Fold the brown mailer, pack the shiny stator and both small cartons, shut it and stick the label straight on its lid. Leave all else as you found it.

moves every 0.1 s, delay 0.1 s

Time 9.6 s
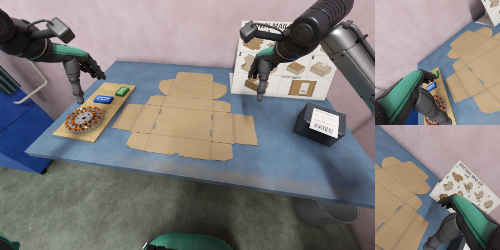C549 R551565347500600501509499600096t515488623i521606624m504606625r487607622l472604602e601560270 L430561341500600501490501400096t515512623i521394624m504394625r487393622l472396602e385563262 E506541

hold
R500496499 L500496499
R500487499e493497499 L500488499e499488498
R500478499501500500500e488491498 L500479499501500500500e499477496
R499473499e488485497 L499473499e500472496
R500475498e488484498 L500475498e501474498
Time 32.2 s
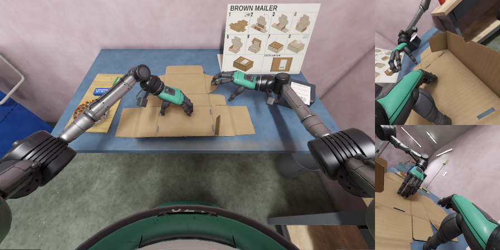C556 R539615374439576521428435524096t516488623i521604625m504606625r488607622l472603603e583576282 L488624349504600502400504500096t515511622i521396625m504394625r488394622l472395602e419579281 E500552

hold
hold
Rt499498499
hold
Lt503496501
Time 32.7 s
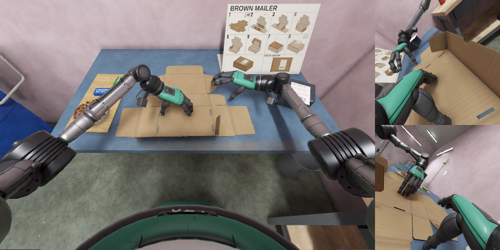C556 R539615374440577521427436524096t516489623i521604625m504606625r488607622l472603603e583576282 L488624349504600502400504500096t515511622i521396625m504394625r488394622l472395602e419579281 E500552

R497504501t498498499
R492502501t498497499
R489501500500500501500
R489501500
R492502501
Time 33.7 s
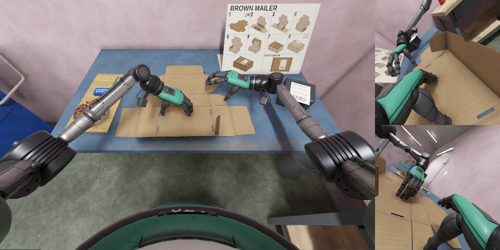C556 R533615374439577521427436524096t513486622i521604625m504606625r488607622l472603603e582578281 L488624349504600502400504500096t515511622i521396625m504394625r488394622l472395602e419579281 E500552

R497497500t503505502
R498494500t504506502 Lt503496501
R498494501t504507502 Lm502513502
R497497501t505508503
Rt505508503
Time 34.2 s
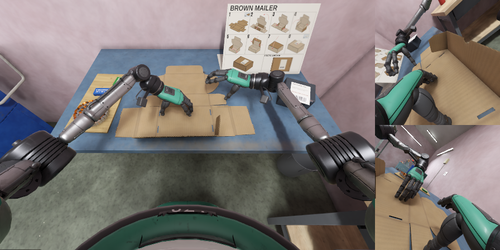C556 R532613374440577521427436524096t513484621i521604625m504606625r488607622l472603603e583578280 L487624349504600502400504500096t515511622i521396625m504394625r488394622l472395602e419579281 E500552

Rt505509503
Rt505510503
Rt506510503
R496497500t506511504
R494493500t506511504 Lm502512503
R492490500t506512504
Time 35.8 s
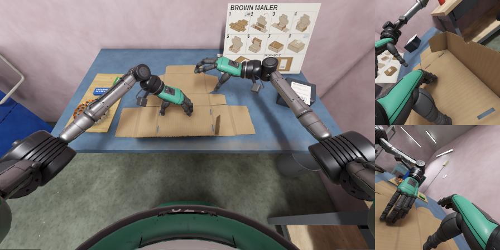C556 R519599374439577521427436524096t515488623i521604625m504606625r488607622l472603603e584577280 L488624349504600502400504500096t516511622i521396625m504394625r488394622l472395602e419579281 E500552

R509484502
R529490502
R545509502 Lm502510503
R547529502e507497497
R537540502
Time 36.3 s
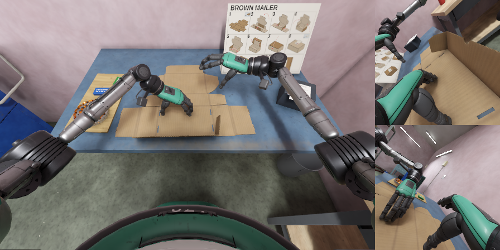C556 R528597374439577521427436524096t515488623i521604625m504606625r488607622l472603603e587576279 L488624349504600502400504500096t516510623i521396625m504394625r488394622l472395602e419579281 E500552

R521539502
R504532501 Lm501509502
R489520501
R477508501
R477493500500500502500
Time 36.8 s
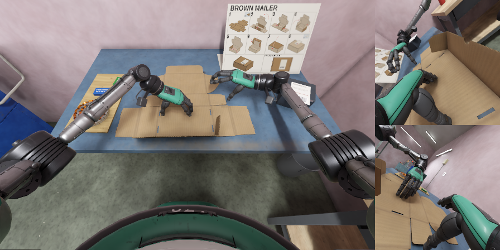C556 R537613374439576521428435524096t515488623i521604625m504606625r488607622l472603603e583577281 L488624349504600502400504500096t516510623i521396625m504394626r488394622l472395602e419579281 E500552

R485480499501498505500 Lt501497501
R486475499502497507500
R479476499502497507500t505511505 Lm502508502
R470482499501497507500t506515506 Lm502507502
R466489499501497506500t504510504e489503503
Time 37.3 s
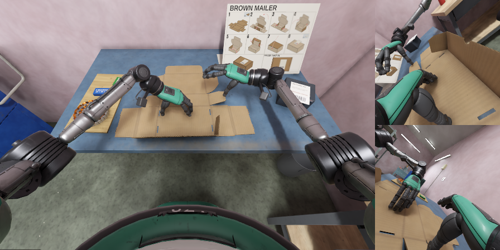C556 R527604373433571520432430520096t513481620i521604625m504606625r488607622l472603603e582578280 L487624349504600502400504500096t515511623i521396625m504395625r488394622l472395602e418579281 E500552

R468496500501498504500t500501500e489503503 Lt501498500
R470504500t499497500e487504503 Lt501498500m501507502
R472511500t500497499e486505502
R476516501
R481519501t499499500
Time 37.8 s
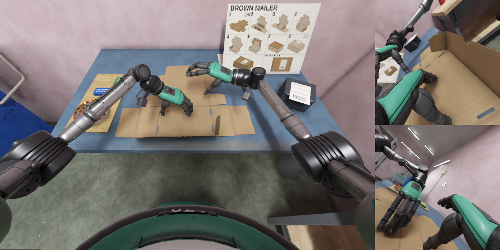C556 R510603372428567519435426517096t516489623i521604625m504606625r488607622l472603603e575580282 L488624349503600502400503500096t515510622i521396625m504394625r488394622l472395602e419579281 E500552

R487519501t499499500 Lm502507503
R493515501
R497508501
R504495501
R513481501
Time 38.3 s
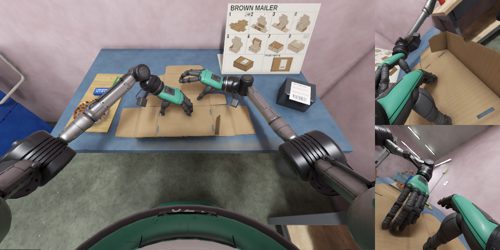C556 R503611372428567519435426517096t515488623i521604625m504606625r488607622l472603603e569581283 L488624349504600502400504500096t516510622i521396625m504394625r488394622l472395602e419579281 E500552

R522476502 Lm501507502
R527479503
R527486503
R523493502 Lm501506502
R514498502
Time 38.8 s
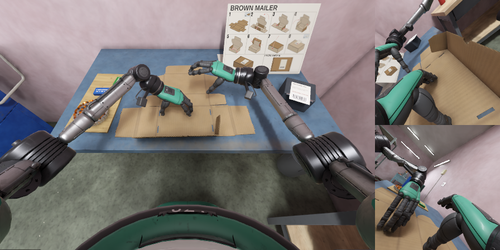C556 R515601372428567519435426517096t515488623i521604625m504606625r488607622l472603603e578580281 L487624349504600502400504500096t515510622i521396625m504394625r488394622l472395602e419579281 E500552

R505500502
hold
R500501501
hold
hold
hold
hold
hold
hold
hold
Lm502505502
hold
hold
hold
Lm501505502
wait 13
Lm501504501
hold
R511505503499501497500
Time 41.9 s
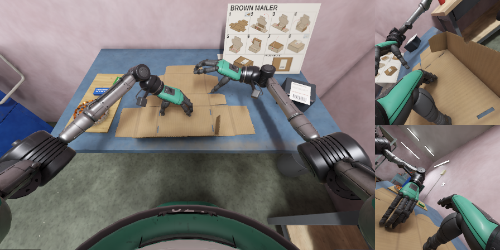C556 R518600372428567519435426517096t515488623i521604625m504606625r488607622l472603603e579579281 L487624349503600502400504500096t515510622i521396625m504394625r488394622l472395602e419579281 E500552

R532511505497504491500e519493497
R545519506496506490500e521491497
R545528504497504493500e511493500
R531528503499502496500 Lm501505503
R513520502
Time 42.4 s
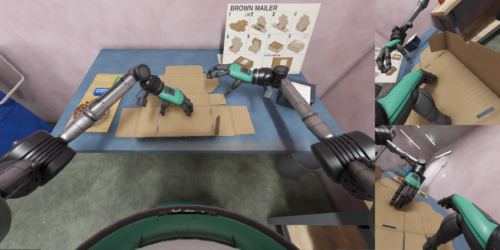C556 R535608374438575520428434524096t515488623i521604625m504606625r488607622l472603603e585576280 L487624349503600502400503500096t515510622i521396625m504393624r488394622l472395602e419579281 E500552

R501512502
R498510501
R498507501
hold
hold
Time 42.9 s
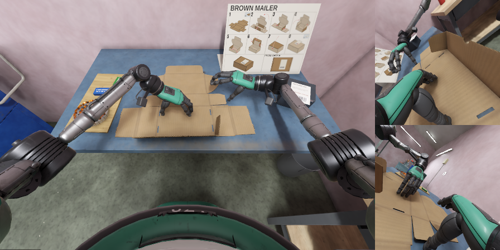C556 R538615374439576521428435524096t515488623i521604625m504606625r488607622l472603603e584576281 L487624349503600502400503500096t515509622i521396625m504393625r488394622l472395602e419579281 E500552

Lm502505502
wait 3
R496502501
R492502501
R490502501
R491501501
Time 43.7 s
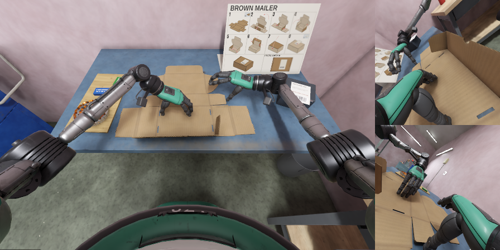C556 R536615374439577521427436524096t515488623i521604625m504606625r488607622l472603603e583577281 L487624349503600502400503500096t515510622i521396625m504394625r488394622l472395602e419579281 E500552

R493499501
R495496501
R496492501t502505502 Lm501505503
R496490501t502506502
Rt502507503
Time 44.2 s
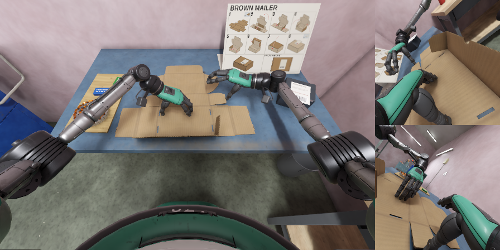C556 R534612374440577521427436524096t513483621i521604625m504606625r488607622l472603603e584577280 L487624349503600502400503500096t516510622i521396625m504394625r488394622l472395602e419579281 E500552

Rt503508503
R498501501t503509503
Lm501504502
Rt504509503
Rt504509503
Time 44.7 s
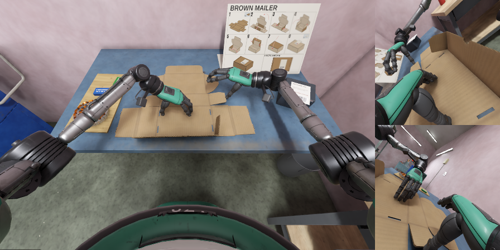C556 R534611374440577521427436524096t514485622i521604625m504606625r488607622l472603603e584577280 L487624349504600502400504500096t515510622i521396625m504394626r488394622l472395602e419579281 E500552

Rt504510503
Lm501504501
R496499501500498502500t504510503
R494493500500495503500t504510503
R491488499500493504500
R489487500500494504500t504510503
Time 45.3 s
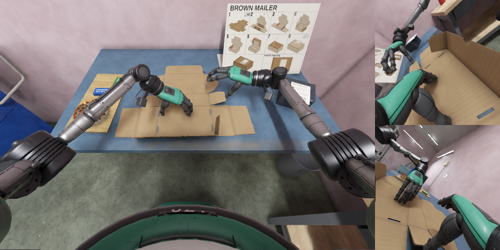C556 R533608374438576518427435521096t514486622i521604625m504606625r488607622l472603603e583576281 L487624349503600502400503500096t515510622i521396625m504394625r488394622l472395602e419579281 E500552

R487488500500497504500t504511503
R485489500501498505500
R483493500501498505500t504512504
R482496500500498505500
R485495500500498504500t502503501
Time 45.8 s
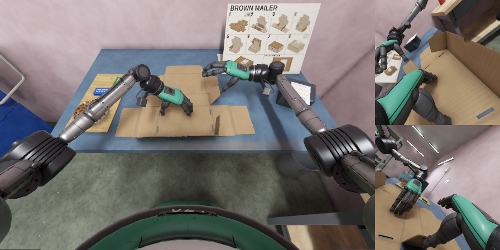C556 R527602373432572516430430515095t518495625i521604625m504606625r488607622l472603603e581575283 L487624349503600501400503500096t515510622i521396625m504394625r488394622l472395602e419579281 E500552

R484496500501498504500t501500500
R482498500501499504500t500498499
R480500501500503503500t499496499e498507495 Lm502504503
R476502502500506502500t498496499
R475506501t498496498
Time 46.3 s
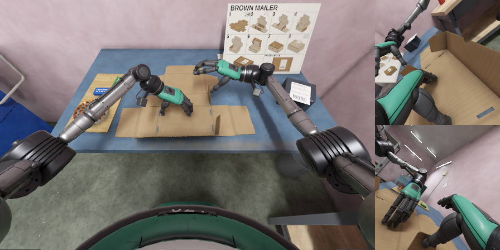C556 R517600372428568517434426515096t518493625i521604625m504606625r488607622l472603603e578577283 L487624349503600501400503500096t516509622i521396625m504393625r488394622l472395602e419579281 E500552

R475509501t498497498
R477514501t499497499 Lm501504502
R479518500t500498499
R485521500
R490519501t500501500
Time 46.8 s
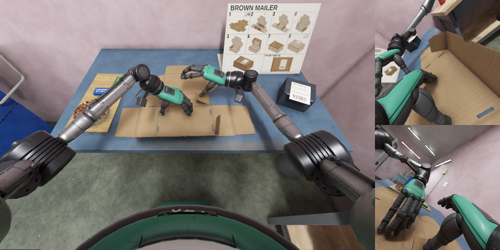C556 R505607372428567518435426516096t515487622i521604625m504606625r488607622l472603603e572580282 L487624349504600502400504500096t516509622i521396625m504393626r488394622l472395602e419579281 E500552

R495512502t500502500
R501501502t500503501
R510486502t500504501
R519476502 Lm501504501
R525477502
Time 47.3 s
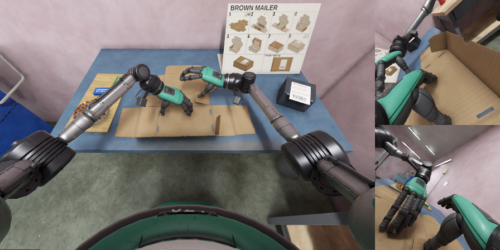C556 R506606372428567519435426516096t515491623i521604625m504606625r488607622l472603603e571581283 L487624349504600502400504500096t516509623i521396625m504393626r488394622l472395602e419579281 E500552

R527484502t500498500e519494498
R524491502t500496500
R518496502
R509499502
hold
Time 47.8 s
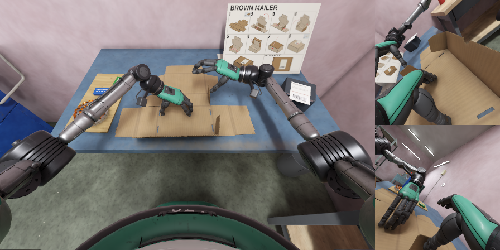C556 R517600372428567519435426516096t515488623i521604625m504606625r488607622l472603603e579579281 L487624349503600501400503500096t515510622i521396625m504393625r488394622l472395602e419579281 E500552

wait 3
Lm501505503
hold
hold
R520502493499497499500
R541502483499495497500
R549503477499495496500
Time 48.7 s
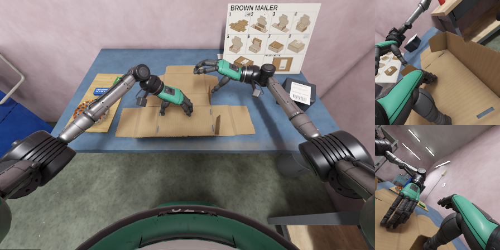C556 R521600371428568517434426516096t515488623i521604625m504606625r488607622l472603603e581578281 L488624349504600501400504500096t515509622i521396625m504393626r488394622l472395602e419579281 E500552

R546503474499496496500
R544504472498497496500e532496476
R543504470498497496500
R542507471499497496500
R539511474499498496500
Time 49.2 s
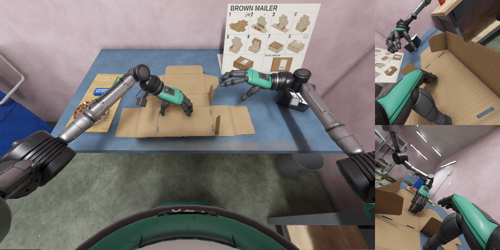C556 R546602356433573512428432512096t515488623i521604625m504606625r488607622l472603603e598577269 L487624349504600502400504500096t516510622i521396625m504394626r488394622l472395602e419579281 E500552

R534520481
R528527487499499498500
R515524494 Lm502505501
R503517499
R497512501
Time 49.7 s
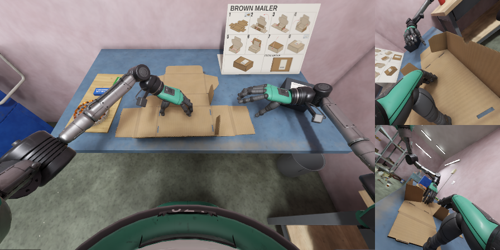C556 R562612346436576510424435511096t515488623i521604625m504606625r488607622l472603603e603577261 L487624349504600502400504500096t515510622i521396625m504394625r488394622l472395602e419579281 E500552

R498509502
hold
R500502501
Rt499499500
hold
